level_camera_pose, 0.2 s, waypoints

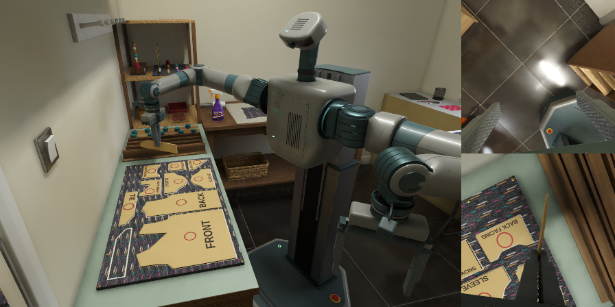R -357 555 1256, 0 100 3, 37 -3 93, 3. L 294 506 432, 0 100 0, -92 0 40, 128. Base. Camera 679, 0 44 90, 100 1 0
R411639564500600503537497593003 L573627358500600500408500540128 B500500500

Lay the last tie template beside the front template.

R412640540502600503552497586000
